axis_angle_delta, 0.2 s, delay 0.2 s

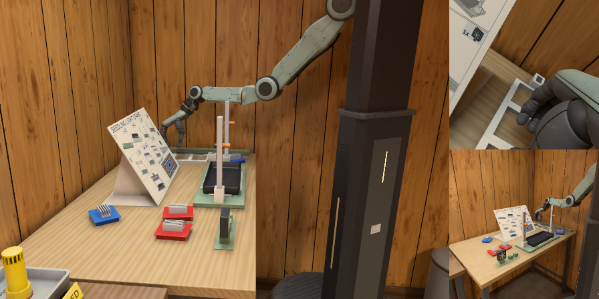R 575 500 78, -10 2 -100, 50 87 -3, 34, tips 20 29 149, 28 82 150, 5 83 150, -16 84 145. Base. Camera -935 969 489, 87 -42 -27, -44 -90 1

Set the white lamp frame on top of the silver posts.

position: 0.1 0.0 -1.9; rotation: 0.52 -0.83 -0.18 0.6; gripper: 3.4; thumb: 0.0 0.0 0.0; index: -0.1 0.1 0.0; ring: 0.0 0.0 0.0
base: 0.0 0.0 0.0
